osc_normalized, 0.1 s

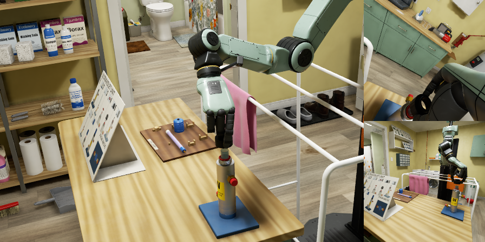R 688 241 269, 0 -1 -100, 19 98 -1, 26, tips 19 25 148, 19 87 150, 8 54 76, -14 51 68. Camera 1108 1253 830, -26 -87 -42, -94 32 -8

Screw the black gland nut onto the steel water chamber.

[-0.001, 0.002, -0.011, 0.000, 0.000, 0.000, 0.81, 0.000, 0.000, 0.000, 0.000, 0.000, 0.000, 0.000, 0.000, 0.000, 0.000, 0.000, 0.000]
